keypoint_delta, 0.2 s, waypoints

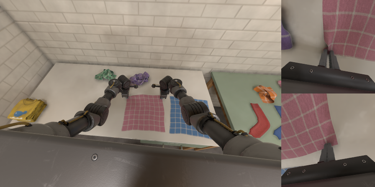R 179 781 461, 0 100 -1, 9 1 100, 0. L -117 784 473, 0 100 0, -10 0 -100, 9. Base. Head 6 57. Camera 1597, 0 84 54, 100 0 0

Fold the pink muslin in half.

R500497498496500463503501536 L499503499501500504500500495 B500500500 E500500
